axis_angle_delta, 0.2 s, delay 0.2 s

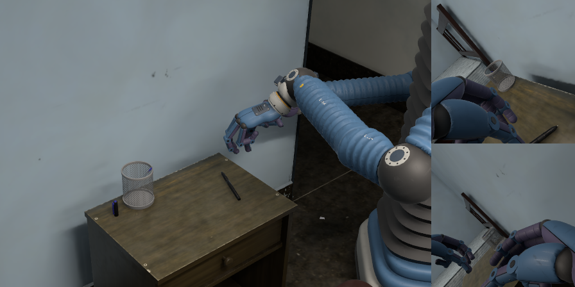R 588 -9 584, 9 100 1, 100 -9 0, 24, tips 15 22 144, 24 61 142, 6 61 142, -9 32 70. L 670 146 593, 22 -7 -97, -89 -42 -17, 22, tips 15 -23 144, 24 -60 142, 6 -60 142, -9 -32 71. Camera 627 1659 1560, 6 -84 -54, -100 -9 2

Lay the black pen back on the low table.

right position: 0.0 0.0 0.0; gripper: 2.4; thumb: 0.0 -0.1 0.0; index: 0.0 0.0 0.1; middle: 0.0 0.0 0.0; ring: 0.0 0.0 0.0
left position: -1.1 0.2 1.7; rotation: -0.17 -0.99 0.00 3.6; gripper: 2.2; thumb: 0.0 0.0 0.0; index: 0.0 0.0 -0.1; middle: 0.0 0.0 0.0; ring: 0.0 0.0 0.0
